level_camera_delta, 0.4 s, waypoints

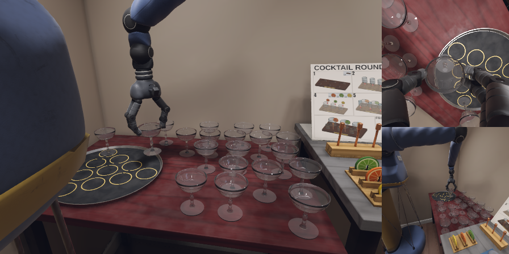R -164 276 793, 1 100 0, -84 0 -55, 80, tips 0 -53 177, 15 49 178, -15 48 178. Camera 446, -1 34 94, 100 3 0

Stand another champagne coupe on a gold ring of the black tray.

R351508521501512500485t500510499i500491499m500491499
